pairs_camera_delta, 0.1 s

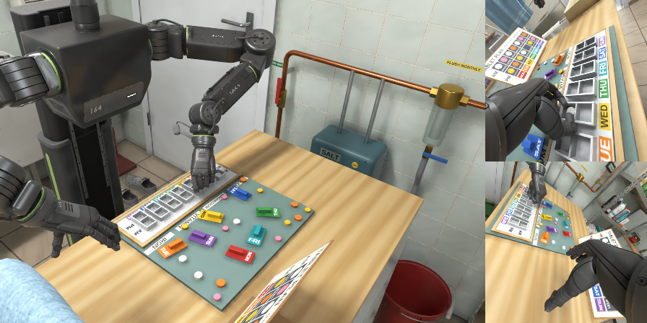R -283 151 706, -5 82 57, 92 -18 35, 81, tips 13 -10 103, 18 89 104, 3 90 105, -11 90 102, -24 88 86. L -122 73 1068, -6 82 57, -2 -57 82, 7, tips 15 -24 90, 15 -51 91, 5 -36 57, -9 -34 51, -18 -33 46. Base. Camera 699, 5 -82 -57

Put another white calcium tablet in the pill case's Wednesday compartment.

R: position x=+0 y=+0 z=+0 thumb thumb_x=+0 thumb_y=+0 thumb_z=+0 ring ring_x=+0 ring_y=+0 ring_z=+0 | L: position x=+12 y=-10 z=-10 grip=+1 thumb thumb_x=+0 thumb_y=+1 thumb_z=+0 index index_x=+0 index_y=-1 index_z=+0 middle middle_x=+0 middle_y=+0 middle_z=+0 ring ring_x=+0 ring_y=+0 ring_z=+0 little little_x=+0 little_y=+0 little_z=+0 | base forward=+0 left=+0 turn_left=+0.0
